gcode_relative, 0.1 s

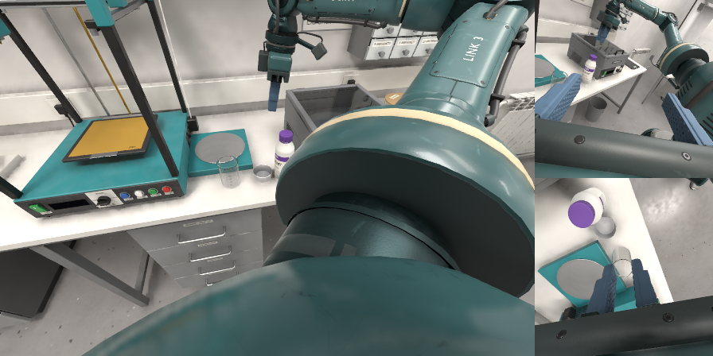R 337 -493 1171, 8 9 -99, -55 84 3, 20. L 382 84 1271, -25 -96 -7, -95 24 20, 100. Camera 73 -67 1415, 38 -58 -72, -84 -55 0

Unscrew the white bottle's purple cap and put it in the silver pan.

T1 G91 G1 X-1.5 Y-20.0 Z-14.7 A-1.4 B1.1 C-5.3 S60.3
